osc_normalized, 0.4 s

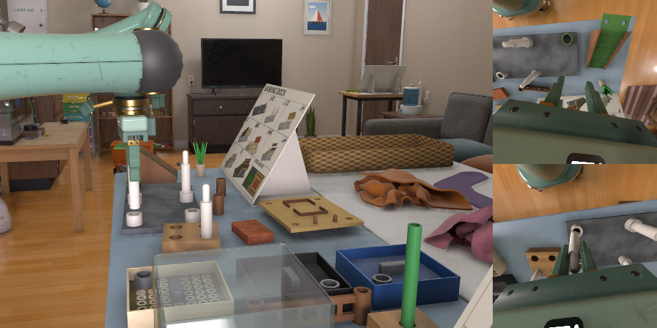R 414 103 120, 0 0 -100, 0 100 0, 20. L 516 417 230, 1 0 -100, 39 92 0, 40. Base. Camera 306 -917 360, 31 93 -21, 95 -32 0

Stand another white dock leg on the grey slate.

[-0.011, 0.028, -0.002, 0.000, 0.000, 0.000, 0.99, 0.000, 0.000, 0.000, 0.000, 0.000, 0.000, 0.28, 0.000, 0.000, 0.000]
